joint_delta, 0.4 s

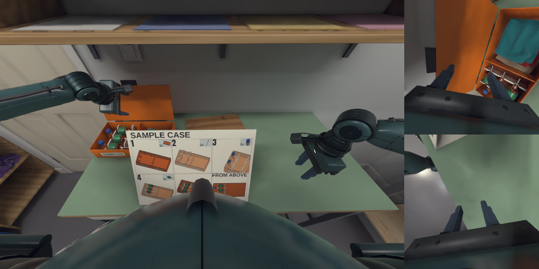R joints 84 84 -97 127 82 -80 -41, 329 -345 154, 0 0 -100, 100 -9 0, 42. L joints 93 63 -100 102 57 -52 -38, 593 330 236, 67 1 -74, -74 0 -67, 76. Torso joints 471. Base. Head 0 48. Camera 108 0 577, 67 0 -74, 0 -100 0

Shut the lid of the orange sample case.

L495478517430482551476500 B500500500 E500500
